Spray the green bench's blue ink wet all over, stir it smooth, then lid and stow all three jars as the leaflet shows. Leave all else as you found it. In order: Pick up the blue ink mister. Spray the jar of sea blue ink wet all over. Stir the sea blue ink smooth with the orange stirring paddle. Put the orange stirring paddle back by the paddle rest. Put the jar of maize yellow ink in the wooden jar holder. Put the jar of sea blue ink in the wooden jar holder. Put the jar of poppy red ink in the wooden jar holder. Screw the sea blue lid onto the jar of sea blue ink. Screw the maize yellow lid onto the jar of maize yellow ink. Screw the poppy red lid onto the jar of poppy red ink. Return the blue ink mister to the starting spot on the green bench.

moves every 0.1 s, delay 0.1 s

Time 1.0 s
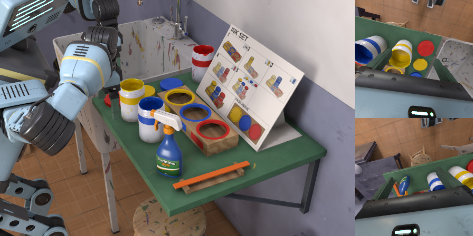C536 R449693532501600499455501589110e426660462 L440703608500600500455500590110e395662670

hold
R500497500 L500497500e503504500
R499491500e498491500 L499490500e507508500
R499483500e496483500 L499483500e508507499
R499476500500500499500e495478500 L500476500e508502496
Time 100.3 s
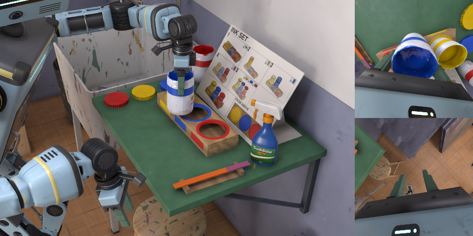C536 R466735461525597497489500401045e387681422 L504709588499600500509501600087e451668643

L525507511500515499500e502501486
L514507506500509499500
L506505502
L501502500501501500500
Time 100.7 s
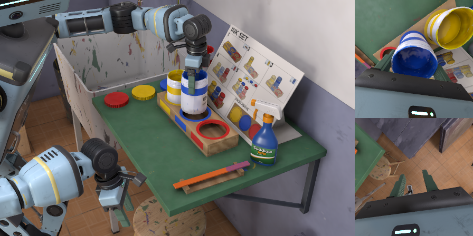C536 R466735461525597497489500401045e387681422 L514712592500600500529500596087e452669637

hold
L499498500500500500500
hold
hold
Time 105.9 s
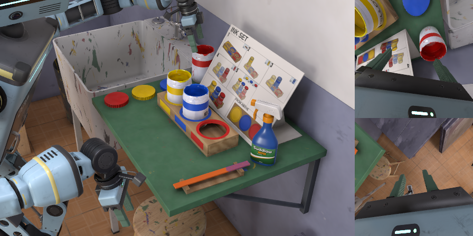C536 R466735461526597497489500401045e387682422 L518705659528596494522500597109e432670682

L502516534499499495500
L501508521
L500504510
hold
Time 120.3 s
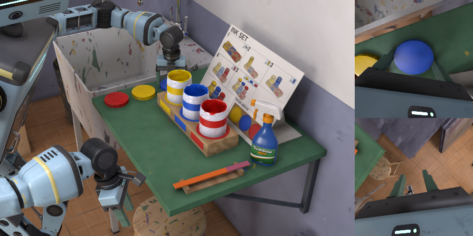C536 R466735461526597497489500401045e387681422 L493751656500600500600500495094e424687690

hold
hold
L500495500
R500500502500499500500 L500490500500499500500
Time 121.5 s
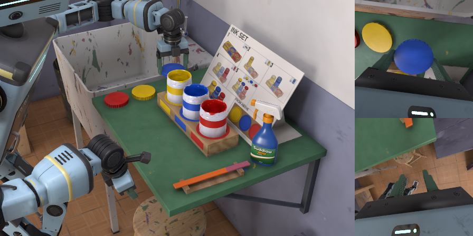C536 R466738495520591537544526414053e395686425 L494730652501600500592500539094e426680689

R486497566522471495540e519514512 L504472489500470501500
R485494565523473495500 L504471489500469501500
R485492564524476494500 L504469489501467500500
R487490563525478493500 L504468488501464500500
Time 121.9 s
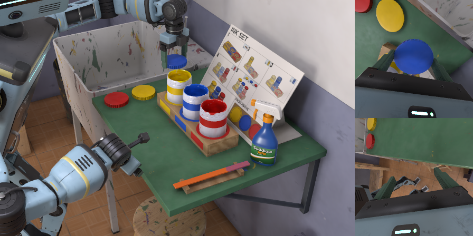C536 R460737523504572569576543451100e403692430 L496718647500600500565500576094e429676686

R491487562527482492500 L505466485500461500500e511483487
R496485562528487492500 L506467481500459500500e511482485
R504485562528494491500 L508473476500457500500e515486480
R512485560527501490500 L511480470500454500500e516489476
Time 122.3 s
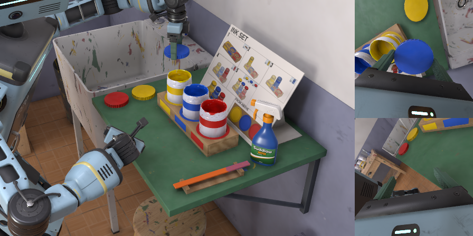C536 R457731551491540591589544489100e412707441 L498704640500600500512500599094e434669680

R521488556524509489500 L513488464501453500500e518490471
R529490550520516488500 L514493459501454500500
R534495542516521489500 L514500458500455500500
R537497533512524489500 L513500460500457499500
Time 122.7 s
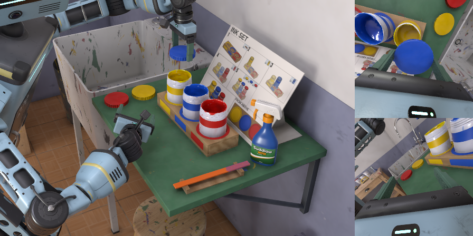C536 R467727575509509599594531489100e415725458 L503699624499600500446500584094e442665668

R532500522506523491500 L510502469500467499500
R524500513502519494500 L508502478500476499500
R520499509501516495500 L506502483500480500500
R519500508500515496500e534459500 L506502483500481500500
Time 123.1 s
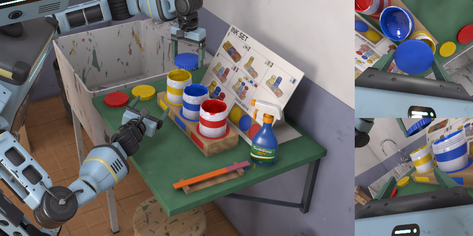C536 R479726584539498592590522463100e418729467 L508700611500600500414500550094e447665656

R523501505498519495500 L507505480500478500500e505498482
R527502502496523495500 L508507477500474499500e507497478
R529502501494526495500 L508509475501472499500
R529502499492528496500 L509512474500471499500
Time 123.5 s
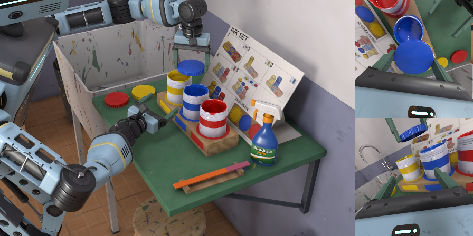C536 R490726586564496577577513437100e431714471 L511702602500600500401500517094e449664648

R525504497491525497500 L508516477500474500500
R519503497492520498500 L506516482500479500500
R512501497495514499500 L504515488500486499500
R506500499497507500500 L502512494500493499500
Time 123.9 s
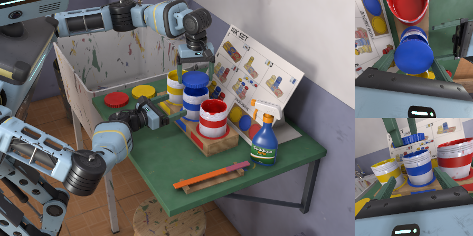C536 R500727585585499552552501415100e437711482 L514708593500600500402500481094e452667637

R502500500499503500500 L501507498
L500503500
R500500500 L500501500
hold
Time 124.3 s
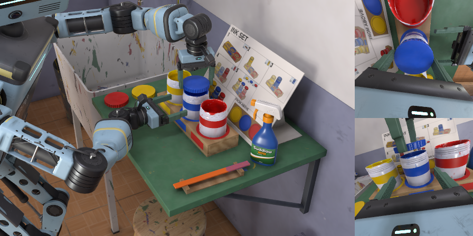C536 R500727585588500548548500412100e437712484 L514711592501600500402501478094e452669636

hold
hold
hold
R500500499
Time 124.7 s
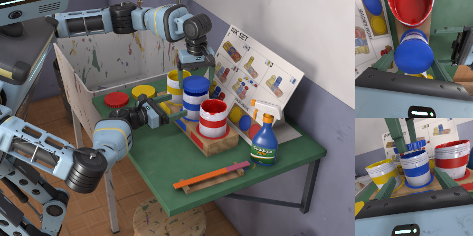C536 R501727585588500548548500412100e437712484 L514711592501600500402501478094e452669636

hold
hold
L501500501
hold
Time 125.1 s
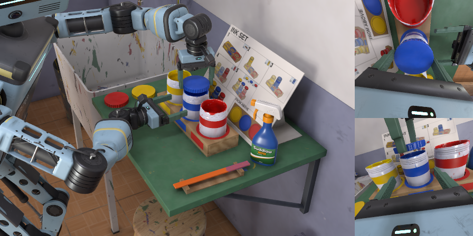C536 R501727584588500548548500412100e437711484 L514711592501600500402501478094e452669636

L500500500
R503501500 L500501499
R508503501 L500501499
R517504505 L500503498
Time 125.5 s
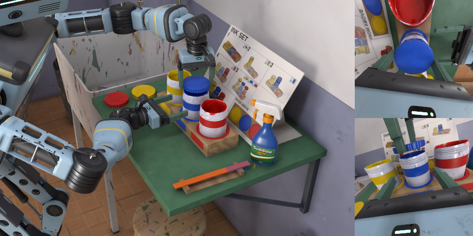C536 R502727584588500548548500412100e437711484 L514711592501600500402501478094e452669636

R524504510 L500504498
R528502514e507495521 L501507499
R530501516e507494524 L501508500
R527500515e505495524 L500508500
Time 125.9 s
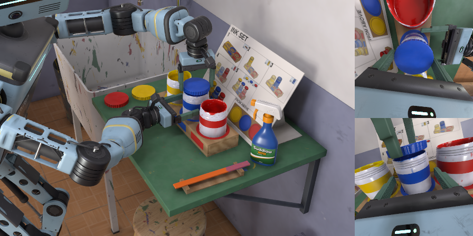C536 R512729589588500548548500412100e439711491 L515714591500600500402500478094e452670636

R521499512 L500507500500499500500
R513499508 L499508500
R507500504 L500508500
R503500502 L500505500
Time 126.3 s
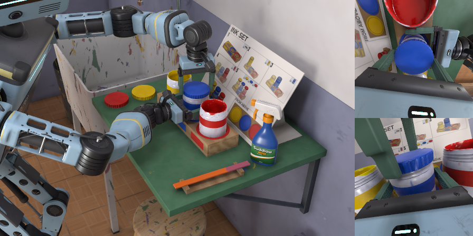C536 R520729593587500548548500413100e440709499 L514717591500600500403500477094e452672636

L500504500
hold
hold
hold
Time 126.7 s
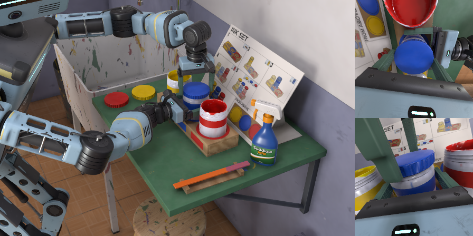C536 R521729594588500548548500412100e440709500 L514717591501600500403501477094e452672637

hold
R502501500
hold
hold
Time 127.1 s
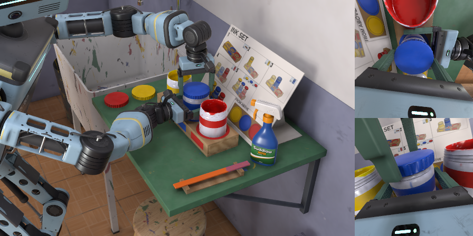C536 R521729594588500548548500412100e440709500 L514717591501600500403501477094e452672637

hold
R500500500500500500460
R501500500500500500460 L500503500
R501501499500500500460
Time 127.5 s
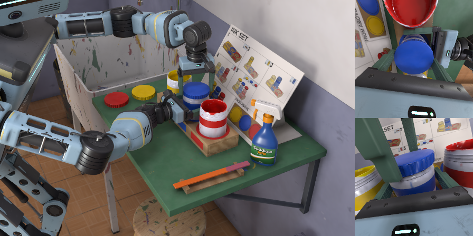C536 R521729594588500548548500412100e440709500 L514717591501600500403501477094e452672637

L500502500500504501500
L500502500500522501500e501497498
L500503500500541501500
R500500500500500500460 L500503500500550501500
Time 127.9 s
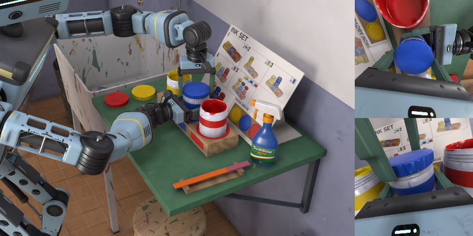C536 R521729594587500549549500413084e440710500 L515717591501600500400501499094e452672637

R501500499500500500490 L500503500500551501500
R501500499500500500490 L500503500500551501500
R501500499500500500490 L500503500501552501500e500498498
L500503500501552501500
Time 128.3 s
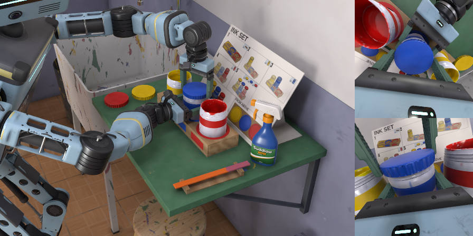C536 R521729594587500549549500413084e440710500 L515717591501600499426501567094e452672637

L500503500501552501500
L500503501500552501500
L500503500500552501500
L500503500501552500500e500498499
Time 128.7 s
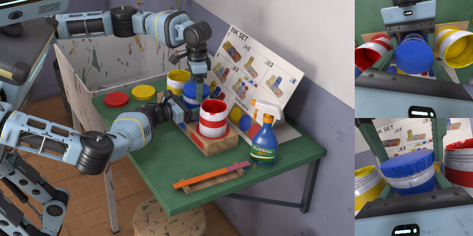C536 R521729594587500548548500413084e440710500 L514717591500600499494501600094e452672637

L500503500501552500500
L500503500501552500500
L500503500500552500500
L500503500500552500500
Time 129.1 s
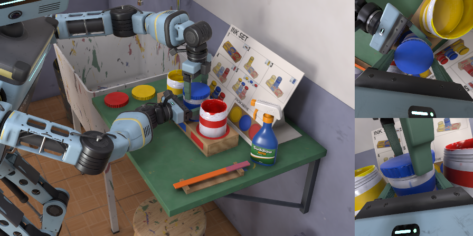C536 R521729594588500548548500412084e440710500 L514718591500600499565500576094e452672636

L500503500501552500500e500498499
L500503499500552500500
L500503499500551500500
L499503499500551500500
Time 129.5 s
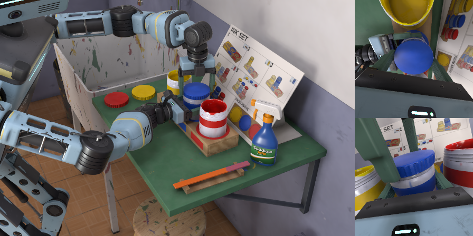C536 R521729594588500548548500412084e440709500 L515718592500600499599500510094e452671636

L499503499500552500500
L499503499500552500500e500499501
L499503499500552500500
L499503499500552500500
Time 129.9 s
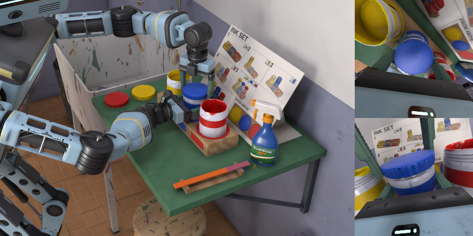C536 R521729594588500548548500412084e440709500 L515718592500600500579500439094e452671636

L499503500500552500500
L499503500499552501500
L499503500499550501500e500499502
L499502500500533500500
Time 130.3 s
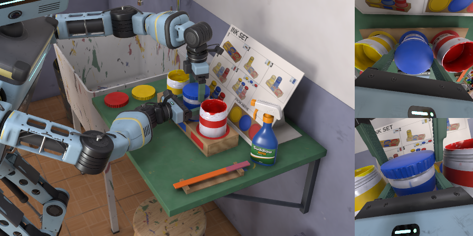C536 R521729593588500547547500412084e440709501 L515718591500600500517500402094e452672636

L498502501500515501500
hold
L499502501500506501500
hold
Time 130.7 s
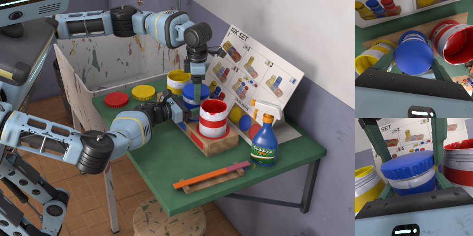C536 R521729593589500545545499411085e440710501 L515718591500600500502500400094e452671636

hold
hold
R500500502501495500516 L499502501500506500511
hold
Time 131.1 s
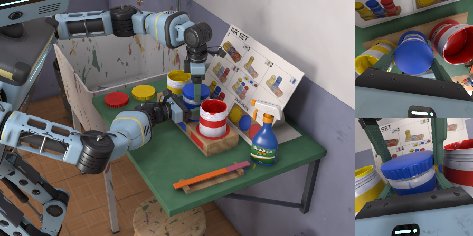C536 R521729593589500545545499411086e440710501 L515718591500600500501500400093e452671636

R500500501
hold
L500499500500501500500
hold
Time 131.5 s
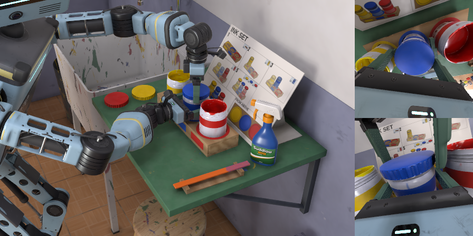C536 R521729594588500548548500412101e440710500 L514719591500600500497500400104e452672637

R498500500 L500497500
R492500496 L500486500
R484500490 L500475500
R474500484 L499471500
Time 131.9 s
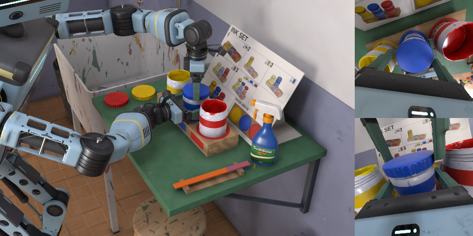C536 R519729592587500549549500413101e440710499 L515714592500600500496500400104e452670636

R467500481 L498475501500498500500
R469501483 L494483505500492500500
R475501486 L488491512500484501500
R484500492e497499488 L481497521500474501500e494498535
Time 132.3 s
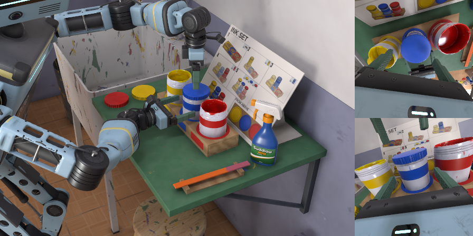C536 R506729585587500549549500413101e438712487 L513705593500600500505500400104e451665637

R492500496 L474500528501466500505
R497499499 L469500533501460500500
R499501499 L466501534500456501500
L465500535500455501500e479502548
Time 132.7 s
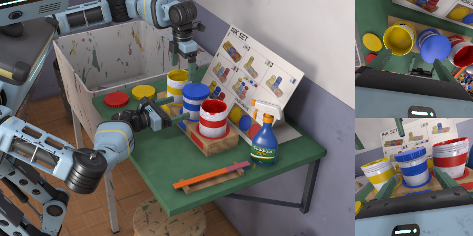C536 R502729583587500549549500413101e437712484 L501705605501600500555500416109e447666655

L465500535500455501500
L466502534501455501500
L467506533501455501500
L470513530500455501500e473504535
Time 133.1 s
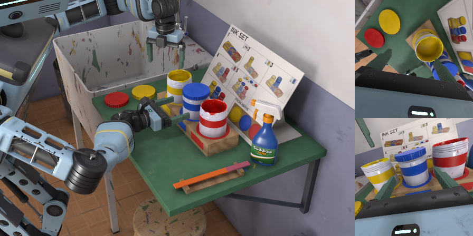C536 R502729583587500549549500413101e437712484 L486705620500600501595500469109e438667674

L473520527500455500500
L477529524501455500500
L480537521501455501500
L481541519500455501500
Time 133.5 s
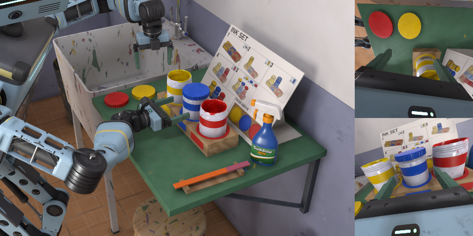C536 R502729583587500549549500413101e437712484 L475715631500600501594500535109e427671688

L481541519500456500500
L482539518500457500500
L484536516500460500500e481509513
L488528512500470500500
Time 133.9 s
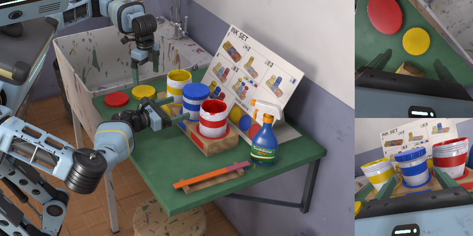C536 R502729583587500549549500413101e437712484 L467733639499600500553500585109e417678696

L493517507500482500500
R500500500 L497508503500492500500
hold
hold
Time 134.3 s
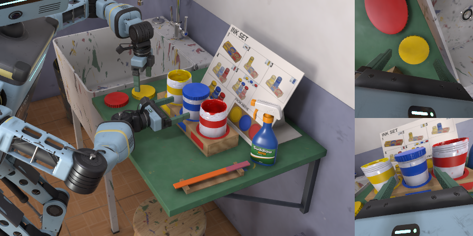C536 R502729583587500549549500413101e437712484 L465739642500600500531500595109e413680699

L500500500500500500500
hold
hold
hold
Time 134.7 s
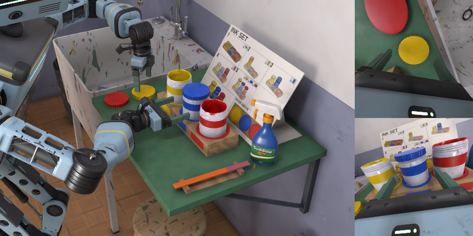C536 R502729583587500549549500413101e437712484 L465739642500600500531500595109e413680699

hold
R499500500
hold
hold
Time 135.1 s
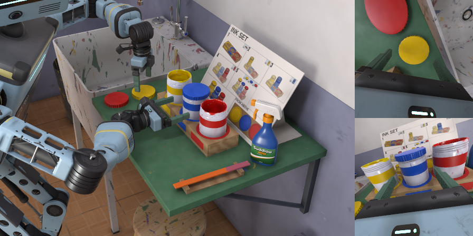C536 R502729583587500549549500413101e437712484 L465739642500600500531500595109e413680699

hold
L500505500
L500512501
L500521501501500500500
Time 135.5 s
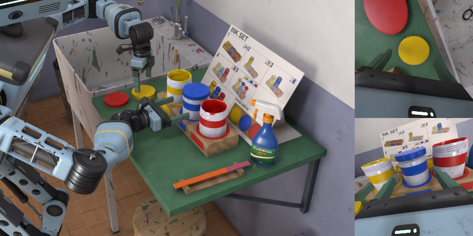C536 R502729583587500549549500413101e437712484 L465741642500600500531500595109e413680699

L501525501
L500520500
L500512500
R500499500
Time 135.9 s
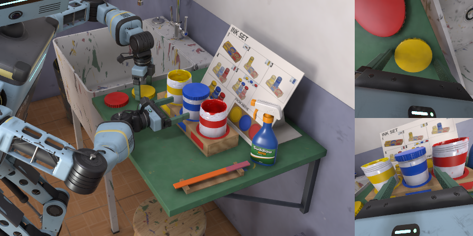C536 R502729583587500549549500413101e437712484 L465750642499600501531500595109e413683698

hold
L500500500
L500500500500500500460
L500500500500500500460
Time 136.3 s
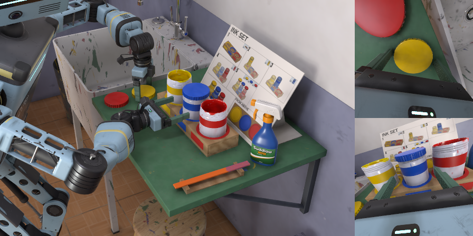C536 R502729583587500549549500413101e437712484 L465750642500600501531500595109e413684698

L500500500500500500460
L500500500500500500460
L500500500500500500490
L500500500500500500490
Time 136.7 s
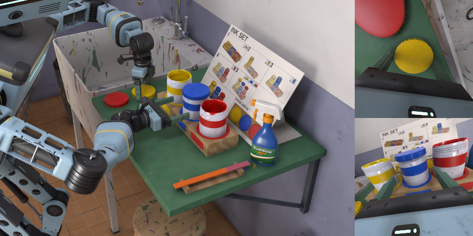C536 R502729583587500549549500413101e437712484 L465750642500600501531500595094e413684698

L500500500500500500490
hold
hold
hold
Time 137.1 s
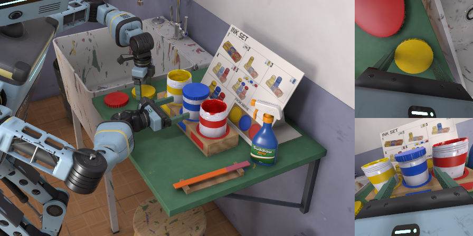C536 R502729583587500549549500413101e437712484 L465750642500600501531500595094e413684698

hold
hold
L500496500
L500490500500499500500
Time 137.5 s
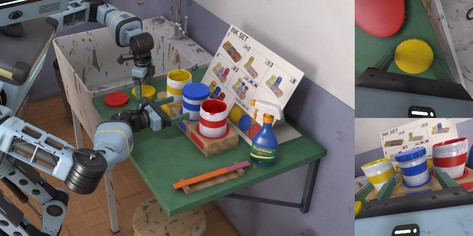C536 R502729583587500549549500413101e437712484 L465750642500600501531500595094e413684698

R497499501 L501481499500494500500
R493498502 L502473498500487500500
R487496503501500500500 L502468495500476500500e503488499
R482495504 L503468493500466500500e506487497
